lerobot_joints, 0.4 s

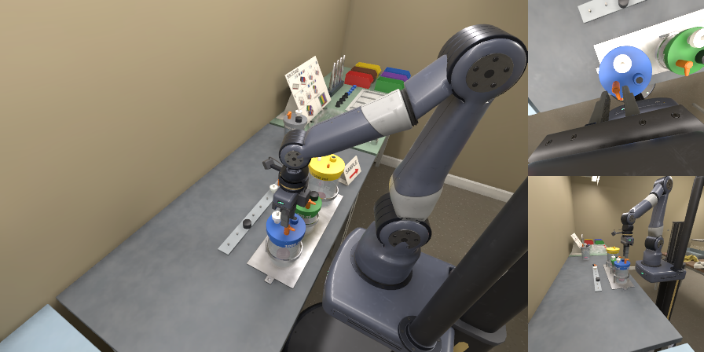R joints -18 4 118 0 56 17, 316 83 1073, 2 1 -100, 2 -100 -1, 25. Torso joints 582. Base. Camera 114 561 1636, 39 -67 -63, -86 -52 2
{"j1.pos": -17.8, "j2.pos": 4.5, "j3.pos": 118.2, "j4.pos": 0.1, "j5.pos": 56.4, "j6.pos": 16.7, "grip.pos": 23, "t1.pos": 582.2, "forward.pos": 0.0, "left.pos": 0.0, "turn_left.pos": 0.0}

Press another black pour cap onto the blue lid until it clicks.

{"j1.pos": -11.3, "j2.pos": 9.0, "j3.pos": 109.0, "j4.pos": 0.4, "j5.pos": 61.3, "j6.pos": 12.8, "grip.pos": 34, "t1.pos": 582.1, "forward.pos": 0.0, "left.pos": 0.1, "turn_left.pos": 0.0}
